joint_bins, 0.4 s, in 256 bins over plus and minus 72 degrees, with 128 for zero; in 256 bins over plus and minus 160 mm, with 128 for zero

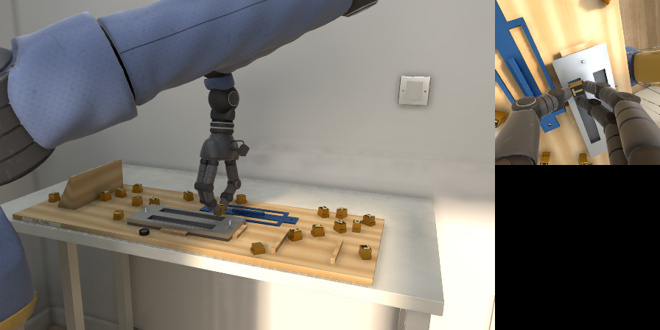R joints 116 35 -121 112 -73 23 -2, 668 -200 71, -18 -2 -98, -94 28 16, 10, tips 0 -20 176, 15 18 178, -15 8 176. Torso joints 627. Base. Camera -232 -723 447, 87 42 -26, 44 -90 1

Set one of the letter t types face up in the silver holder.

127 128 128 128 129 127 128 0 128 128 128 128 128 128 128 128 128 128 128 128 128
